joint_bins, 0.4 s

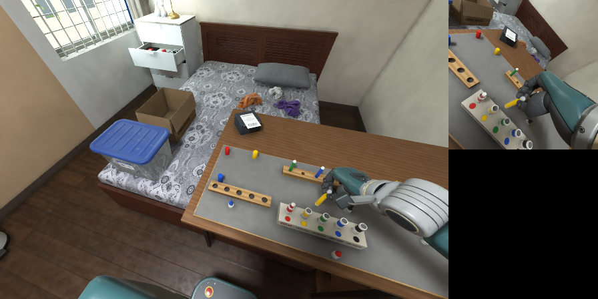R joints 32 75 -40 135 49 -62 42, 446 -203 984, 8 1 -100, 95 29 8, 2, tips 16 37 123, 24 53 125, 6 56 125, -10 42 57, -22 41 51. Torso joints 727. Base. Camera 126 19 1446, 63 20 -75, 31 -95 0

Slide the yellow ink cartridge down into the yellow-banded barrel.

128 125 128 143 120 113 144 0 127 123 130 128 130 129 128 130 129 127 129 127 128 128 128 128 128 128 128
